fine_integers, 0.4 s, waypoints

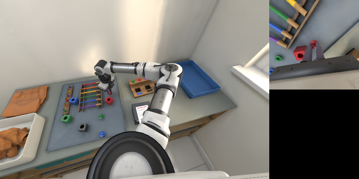R 711 140 871, 1 0 -100, 87 -49 1, 13. Base. Camera 246 -6 1460, 62 -5 -78, -7 -100 0
71079,14018,87097,27067,15871,92,1336,0,0,0

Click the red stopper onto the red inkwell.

65741,14395,91829,27080,15743,200,0,-39,16,1
